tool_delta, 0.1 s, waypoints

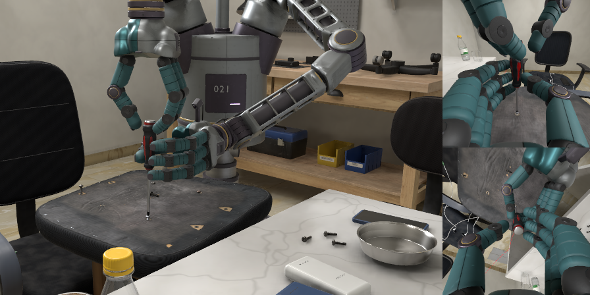R -169 249 1247, 0 100 -1, 99 -1 -15, 42, tips 0 -33 232, 37 30 234, 0 37 234, -37 32 235. L -163 343 1238, -60 1 -80, -80 0 60, 17, tips 0 25 231, 37 -26 234, 0 -20 235, -37 -15 234. Camera 461, 0 25 97, 100 -1 0

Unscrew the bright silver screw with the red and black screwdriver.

R500506500500501549496t500499500i500501500m500495500r500499500 L499500499501500500485t500496499i500503499m500503498r500502499
